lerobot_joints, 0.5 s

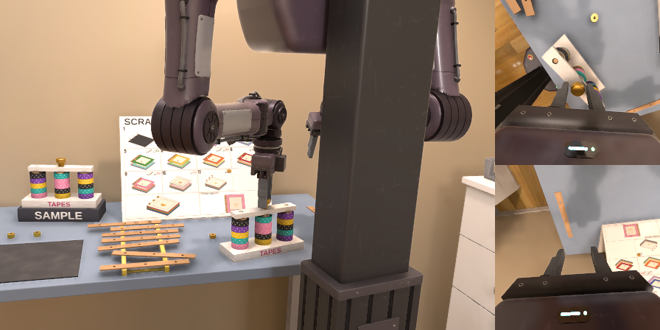R joints -23 -2 -2 121 21 -72 -12, 416 -255 208, 42 -7 -91, 17 99 0, 51. L joints -6 7 -46 99 -9 -90 -73, 294 -25 129, 0 0 -100, 78 -63 0, 35. Torso joints 934. Base. Camera -691 471 472, 89 -40 -23, -41 -91 4
{"right_j1.pos": -22.8, "right_j2.pos": -1.8, "right_j3.pos": -1.5, "right_j4.pos": 120.6, "right_j5.pos": 21.4, "right_j6.pos": -71.8, "right_j7.pos": -11.8, "right_grip.pos": 46, "left_j1.pos": -6.0, "left_j2.pos": 6.5, "left_j3.pos": -46.2, "left_j4.pos": 99.3, "left_j5.pos": -9.4, "left_j6.pos": -90.1, "left_j7.pos": -73.1, "left_grip.pos": 31, "t1.pos": 934.1, "forward.pos": 0.0, "left.pos": 0.0, "turn_left.pos": 0.0}

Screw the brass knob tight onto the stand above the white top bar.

{"right_j1.pos": -22.7, "right_j2.pos": -1.8, "right_j3.pos": -1.5, "right_j4.pos": 120.5, "right_j5.pos": 21.4, "right_j6.pos": -71.8, "right_j7.pos": -11.8, "right_grip.pos": 46, "left_j1.pos": -5.0, "left_j2.pos": 7.0, "left_j3.pos": -52.5, "left_j4.pos": 99.0, "left_j5.pos": 17.6, "left_j6.pos": -90.0, "left_j7.pos": -33.2, "left_grip.pos": 31, "t1.pos": 934.1, "forward.pos": 0.0, "left.pos": 0.0, "turn_left.pos": 0.0}
